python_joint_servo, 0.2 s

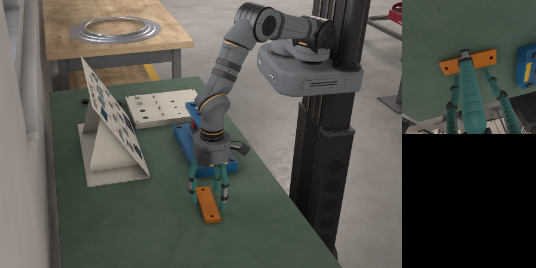R joints -91 59 64 84 -9 37 -7, 416 383 30, 0 0 -100, 49 -87 0, 82. Torso joints 854. Base. Camera 685 1518 879, -18 -86 -48, -98 20 1
arm.servo_j([-1.594, 1.034, 1.119, 1.470, -0.164, 0.644, -0.115])
arm.gripper.move(0.082)
torso.move(0.854)
base.move(0.000, 0.000, 0.000)

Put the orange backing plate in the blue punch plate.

arm.servo_j([-1.589, 1.028, 1.149, 1.459, -0.158, 0.622, -0.108])
arm.gripper.move(0.056)
